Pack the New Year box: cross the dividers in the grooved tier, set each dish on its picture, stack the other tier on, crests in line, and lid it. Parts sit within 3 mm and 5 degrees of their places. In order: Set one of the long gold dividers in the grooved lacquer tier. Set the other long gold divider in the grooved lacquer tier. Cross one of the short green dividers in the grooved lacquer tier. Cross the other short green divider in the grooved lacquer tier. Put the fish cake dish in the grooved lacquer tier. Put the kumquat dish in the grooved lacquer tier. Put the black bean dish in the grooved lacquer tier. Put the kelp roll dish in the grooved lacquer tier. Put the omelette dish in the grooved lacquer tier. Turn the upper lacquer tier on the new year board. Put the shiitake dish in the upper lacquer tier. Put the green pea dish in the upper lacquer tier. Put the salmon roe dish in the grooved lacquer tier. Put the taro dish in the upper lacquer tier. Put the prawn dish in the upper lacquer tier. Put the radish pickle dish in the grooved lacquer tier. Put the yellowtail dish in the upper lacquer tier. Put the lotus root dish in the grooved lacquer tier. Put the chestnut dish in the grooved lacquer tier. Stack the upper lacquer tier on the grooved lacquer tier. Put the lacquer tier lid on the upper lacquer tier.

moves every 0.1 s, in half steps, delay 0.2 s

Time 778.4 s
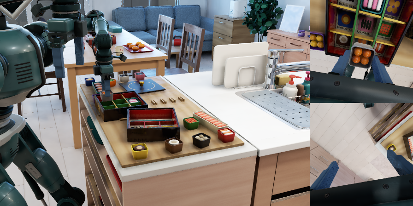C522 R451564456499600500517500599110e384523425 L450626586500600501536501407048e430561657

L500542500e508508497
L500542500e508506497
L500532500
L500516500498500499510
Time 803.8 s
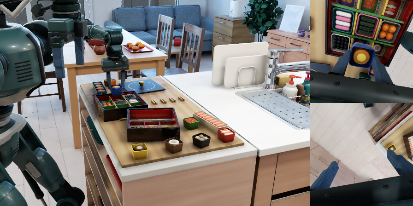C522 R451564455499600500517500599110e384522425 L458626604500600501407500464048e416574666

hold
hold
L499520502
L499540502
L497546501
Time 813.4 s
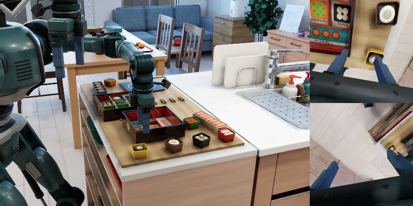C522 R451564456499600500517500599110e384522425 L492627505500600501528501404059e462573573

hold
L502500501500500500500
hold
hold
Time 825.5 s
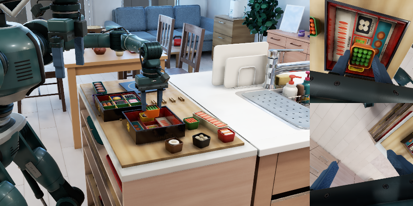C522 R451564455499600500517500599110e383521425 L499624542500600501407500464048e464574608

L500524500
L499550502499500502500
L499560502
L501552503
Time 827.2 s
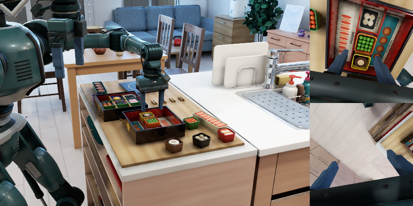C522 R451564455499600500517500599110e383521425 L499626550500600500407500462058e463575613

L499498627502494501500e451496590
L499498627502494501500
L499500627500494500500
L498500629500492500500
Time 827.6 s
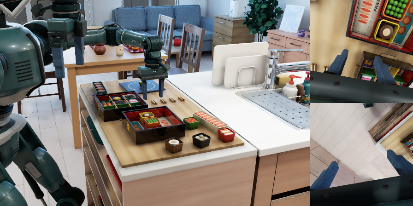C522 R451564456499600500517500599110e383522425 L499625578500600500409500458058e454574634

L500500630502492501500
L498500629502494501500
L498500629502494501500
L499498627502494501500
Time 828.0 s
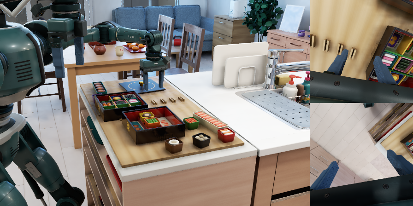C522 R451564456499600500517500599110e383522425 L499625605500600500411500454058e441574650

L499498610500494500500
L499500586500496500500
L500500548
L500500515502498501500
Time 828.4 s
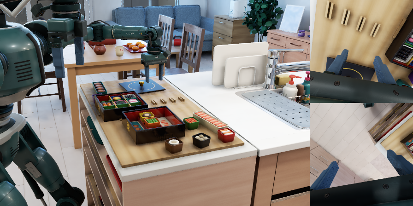C522 R451564456499600500517500599110e383522425 L499625630500600500413499450058e431574658

hold
hold
hold
B502498500
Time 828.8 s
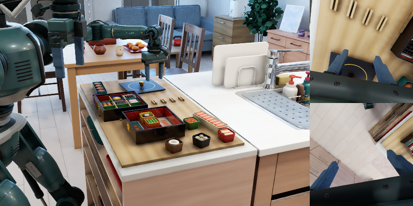C522 R451564455499600500517500599110e383522425 L499625634499600500414499449058e429574659

B504494499
B507489498
B511484497
B514480497
B516476497
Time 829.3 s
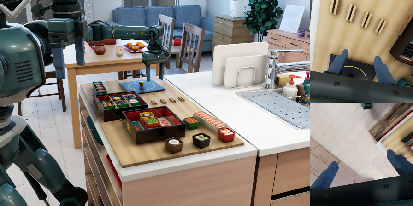C522 R452564453499600500517500599110e384521423 L501625631499600500414500449058e431574657

B519472496
B521469495
B522467495
B523465495
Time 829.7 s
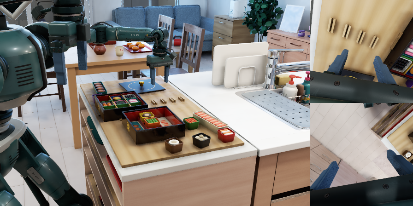C522 R456564441499600500518500598110e388521411 L507625619499600500413500450058e437574645

B525464494
B526463494
B526462494
B526462494
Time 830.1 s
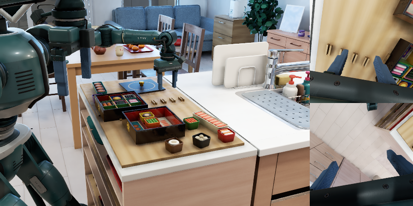C522 R462564423499600500520500598110e393521395 L515625600499600500412500452058e446574627

B525463494
B524464495
B523466495
B522468495
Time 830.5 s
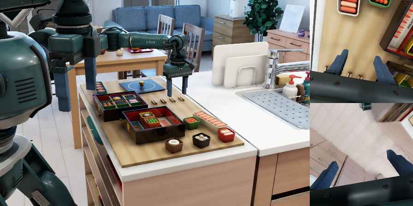C522 R468564403499600500522500598110e399521376 L525625579499600500412500453058e456574608

B520471496
B517475496
B514479497
B512482497
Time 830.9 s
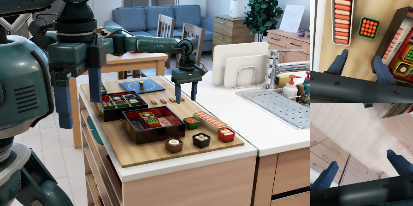C522 R473564386499600500523500597110e404521360 L532625561499600500411500455058e464574591

B509486498
B506491499
B503496499
hold
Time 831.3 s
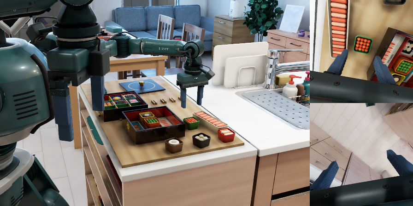C522 R476564376499600500524500597110e406521351 L536625551499600501410500455058e468574581

hold
hold
hold
L497532501
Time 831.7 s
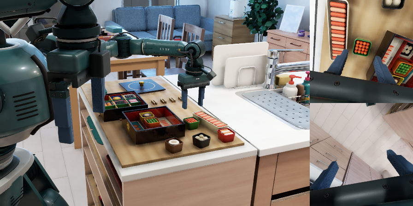C522 R476564375499600500524500597110e406521350 L537625550499600500410500456058e469574580

L496564501500498500500
L496574501
L497562501
L497538501
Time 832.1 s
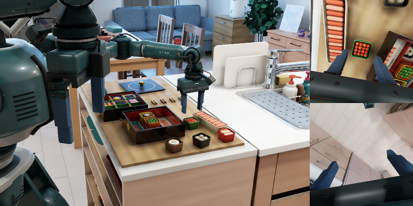C522 R476564375499600500524500597110e406521350 L536631550499600500411499455058e468576581

L498514499
L500502500
hold
L500500500500500500476
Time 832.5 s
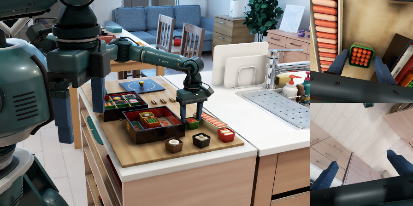C522 R476564375499600500524500597110e406521350 L536640550499600500411499455058e468578581

hold
hold
hold
hold
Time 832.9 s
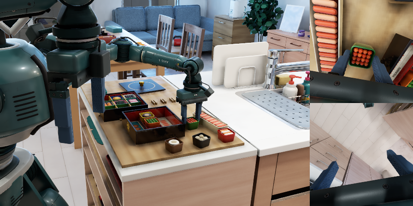C522 R476564375499600500524500597110e406521350 L536640550499600500411500455049e468578581

hold
L500468500
L497434501
L488414504
L471418511500502500500
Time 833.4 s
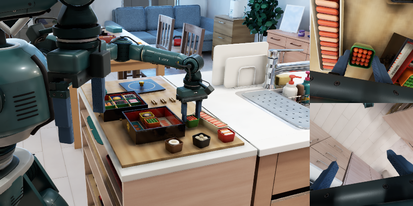C522 R476564375499600500524500597110e406522350 L536636550499600500411500455048e468578581

L439446524
L408476536499504502500
L393494542499504502500
L389500543499506502500
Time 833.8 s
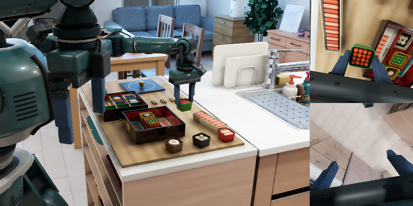C522 R476564375499600500524500597110e406521350 L526622554500600500410500456048e462574585

L389502541500506500500
L389500543500504500500e380496523
L389500543499504502500e378500512
L389502543499506502500e375502500
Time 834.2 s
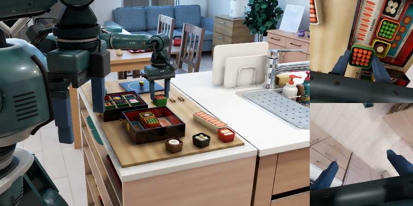C522 R476564375499600500524500597110e406521350 L503621563500600501409501460048e438573594

L390502543e373500489
L393504542499504502500e376504479
L415516533499504502500
L444528521
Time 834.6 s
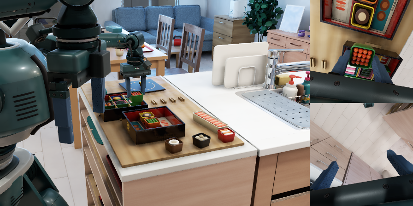C522 R476564375499600500524500597110e406521350 L479622573500600500407500462048e411573595

L473522512502502501500
hold
hold
hold
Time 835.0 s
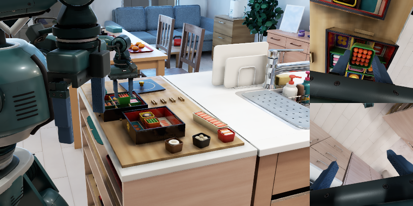C522 R476564375499600500524500597110e406521350 L469626577500600500407500464048e395573591

hold
L500520500
L500540500499500502500
L498546499
L500540500e499504502
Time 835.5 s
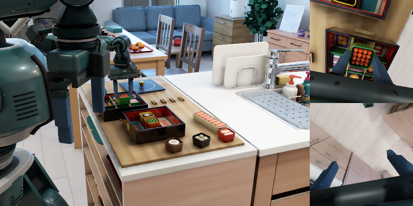C522 R476564375499600500524500597110e406521350 L469628577500600500407500464048e395573591

L500524500e497510501
L500510500500500500510e496504501
hold
hold
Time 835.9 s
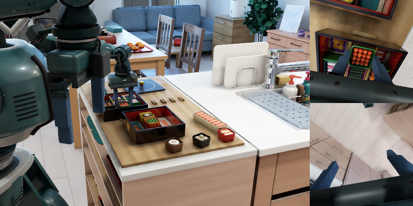C522 R476564375499600500524500597110e406522350 L469636577499600500407499464048e396573591

hold
hold
hold
L506464496500498500500
L517432487
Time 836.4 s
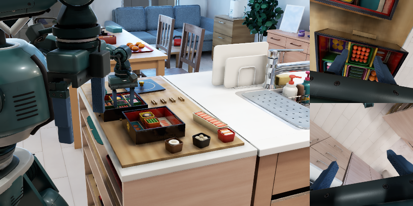C522 R476564375499600500524500597110e406521350 L469636577499600500407499464058e396573591

L549444460500494500500
L584476433498490499500e609506528
L601496418498488499500e637508525
L603502414500488500500e644504511
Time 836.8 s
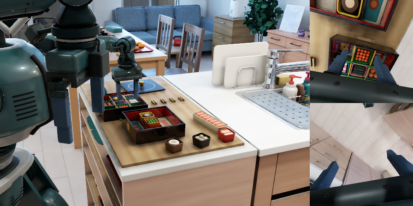C522 R476564375499600500524500597110e406521350 L476626571499600500408499461058e402572593

L601504414500488500500
L602506416501488498500
L604506417499488497500
L602506416498488499500
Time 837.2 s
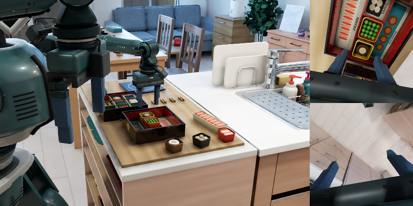C522 R476564375499600500524500597110e406521350 L498626553499600500412499453058e432573595

L603504414500488500500
L602504416501488498500
L602504416501488498500e607498428
L601504420499488497500
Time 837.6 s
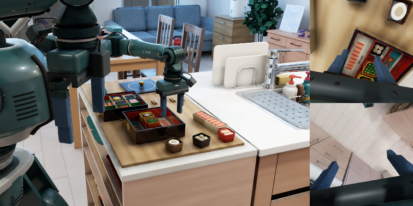C522 R476564375499600500524500597110e406521350 L520627534498600500416499445058e461574585

L589504431501490498500
L569504445501492498500
L540502469
L515500492499498497500
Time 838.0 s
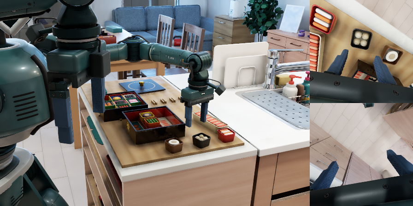C522 R476564375499600500524500597110e406521350 L539628518499600501421499438058e481575568

hold
hold
hold
hold
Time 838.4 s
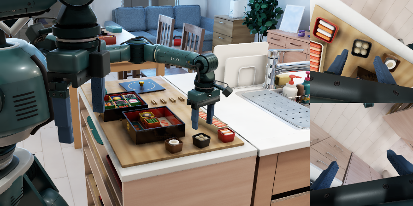C522 R476564375499600500524500597110e406521350 L542628515499600500422500437058e485575563

L500526500500502500500
L498550499500504500500
L498556499
L500546500
L500528500
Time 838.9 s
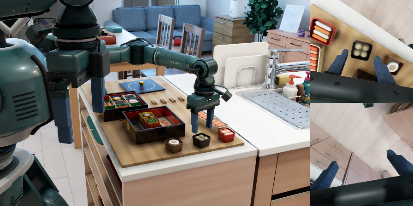C522 R476564375499600500524500597110e406521350 L542633515500600500421500438058e485577564

L500512500
hold
hold
L500500500500500500476
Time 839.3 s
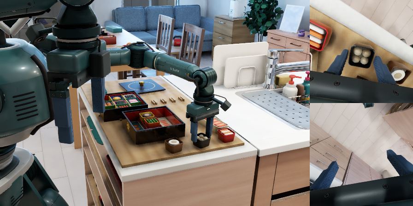C522 R476564375499600500524500597110e406521350 L542640515500600500421500438058e485579563

hold
hold
hold
hold
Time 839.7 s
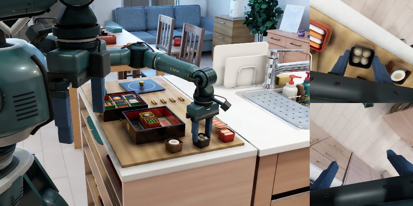C522 R476564375499600500524500597110e406521350 L542640515500600500421500438049e485579563

hold
L500464500
L496428501
L479410506500504500500
L457420515502510501500
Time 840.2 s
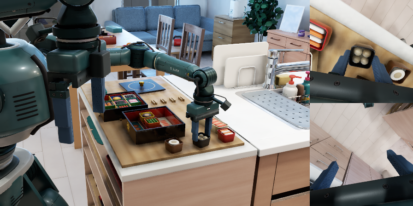C522 R476564375499600500524500597110e406521350 L542637515500600500421500438048e485579563

L423450527500518500500
L394482538500524500500
L380500542499526502500
L381504540501526503500
